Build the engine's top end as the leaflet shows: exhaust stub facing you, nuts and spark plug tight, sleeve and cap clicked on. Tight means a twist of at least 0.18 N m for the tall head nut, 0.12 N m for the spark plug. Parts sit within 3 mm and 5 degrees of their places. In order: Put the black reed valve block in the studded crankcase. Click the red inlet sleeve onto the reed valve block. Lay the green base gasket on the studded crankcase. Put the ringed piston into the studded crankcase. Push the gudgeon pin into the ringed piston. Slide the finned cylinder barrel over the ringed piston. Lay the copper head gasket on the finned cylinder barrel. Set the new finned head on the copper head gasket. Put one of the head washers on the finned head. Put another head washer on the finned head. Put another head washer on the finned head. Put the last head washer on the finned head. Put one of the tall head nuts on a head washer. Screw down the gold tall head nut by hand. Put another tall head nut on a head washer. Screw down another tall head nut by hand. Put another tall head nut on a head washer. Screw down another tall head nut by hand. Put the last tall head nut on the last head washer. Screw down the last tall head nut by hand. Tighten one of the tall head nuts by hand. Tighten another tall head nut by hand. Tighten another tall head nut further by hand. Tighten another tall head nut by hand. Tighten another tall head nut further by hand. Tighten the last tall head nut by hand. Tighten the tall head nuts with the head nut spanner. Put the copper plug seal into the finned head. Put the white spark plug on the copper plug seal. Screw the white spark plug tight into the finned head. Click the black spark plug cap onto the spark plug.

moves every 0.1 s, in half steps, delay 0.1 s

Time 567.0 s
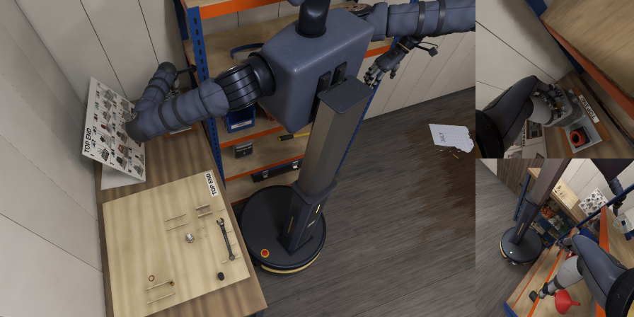C556 R646723494500600500412500452096t515488623i521606624m504606625r487607622l472604602e668623451 L426736502500600500524500403010t515467625i524443626m507442625r490459566l478461560e423675399

L496498501502568498500i500506500m499500500e476432522
L496500501500564498500t501493498i499503498m499502498
L498500498500564500500t501486496i498505497m499504497r500500497l501500498
L500500498500568500500t502479493i497509495m500509496
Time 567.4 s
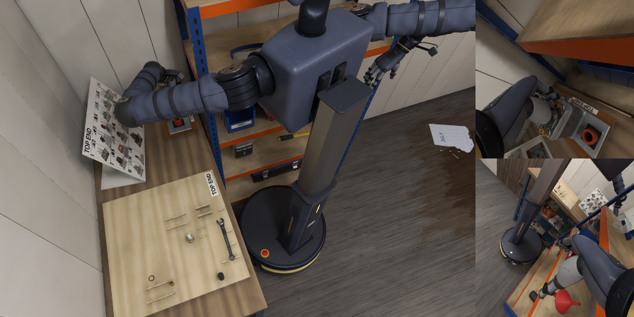C556 R646723494500600500412500452096t515488623i521606624m504606625r487607622l472604602e668623451 L426736502500600500473499404007t515467624i524445626m506445624r490459566l478461560e418663404

L498498500502574498500t501482494r500500497l501500497
L500498502500582498500i498511496r500500497
L503498503500594500500t500484495l501500498e517510582
L502498502500602500500r500500497l500500498
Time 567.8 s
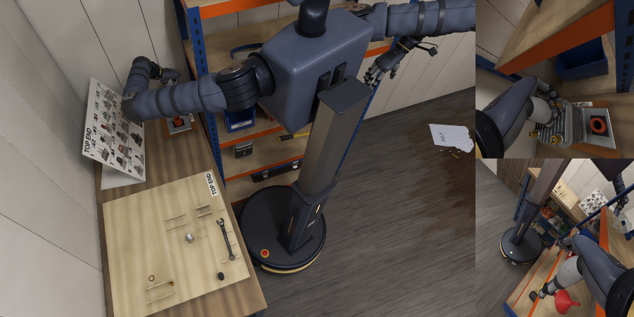C556 R645723494500600500412500452096t515488623i521606624m504606625r487607622l472604602e668623451 L425736502500600500425500434004t516464624i525445626m506446624r490460562l479461556e420667412

L502498502500604500500l500500498
L504500501498604500500r500499497l500500498
L504500499498604500500
L504498499498606500500r500499497l500499498e553480607
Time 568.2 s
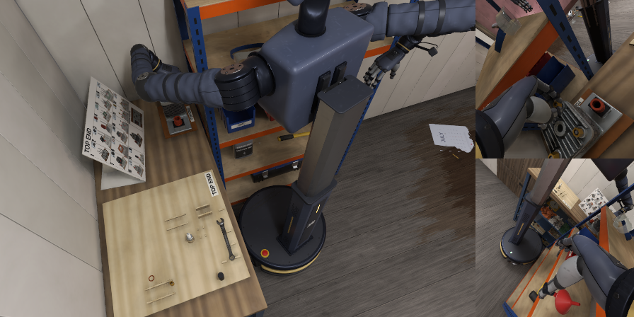C556 R646723494500600500412500452096t515488623i521606624m504606625r487607622l472604602e668623451 L426736502500600501400500505003t516464624i525445626m506447624r490459559l479461554e427668434

L503498497496606501500
L502498498496586501500
L502498498498544500500r500499499l500499499
hold
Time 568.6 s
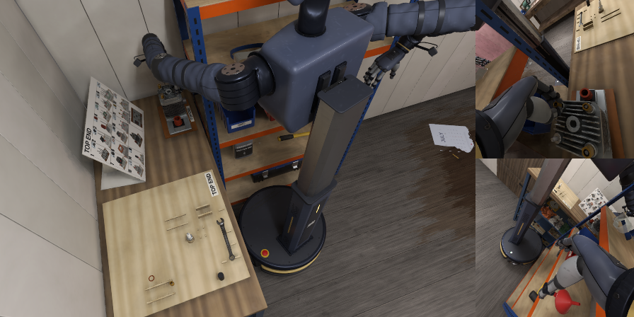C556 R646723494500600500412500452096t515488623i521606624m504606625r487607622l472604602e668623451 L426736502501600500425501566003t516464624i525445626m506447624r490459557l478459552e437665453

hold
hold
L502498498498498502500t500491497i498506498m500503499
Lt500499500i500501500m500501500
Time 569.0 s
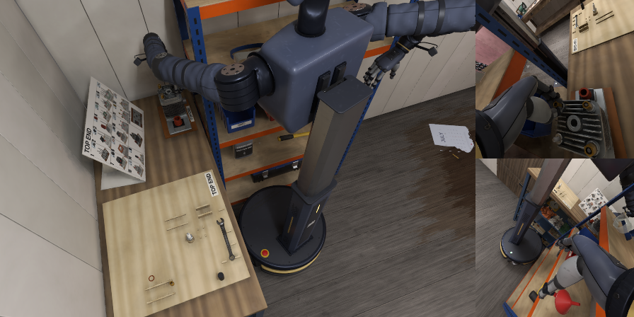C556 R645723494500600500412500452096t515488623i521606624m504606625r487607622l472604602e668623451 L426736502501600500426501567003t516464624i525445626m506447624r490458556l478459551e438665454

L502498498500498500500t500501500i500499500m500499500
L500500498500492500500t500502500i500497500m500497500
L500500498500456500500t500503500i500496500m500496500
L500500500500418500500t500506499i500491499m500491500r500501502l500501501
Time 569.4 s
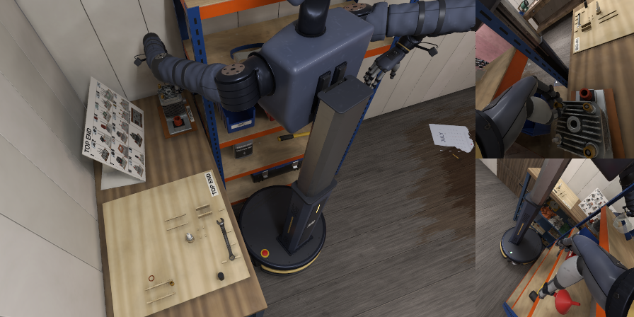C556 R646723494500600500412500452096t515488623i521606624m504606625r487607622l472604602e668623451 L426736502500600500421500562008t516467625i525443626m506445624r490458556l478459551e437665453

L498500498500400498500t499511499i499488499m500487500r500501504l500501503e449510419
L498500498500396498500t499507500i499491500m500490501
L498500498500396500500t499503500m500494501r500501506l501501505
L500500498500396500500t500499500i499499500e456506387
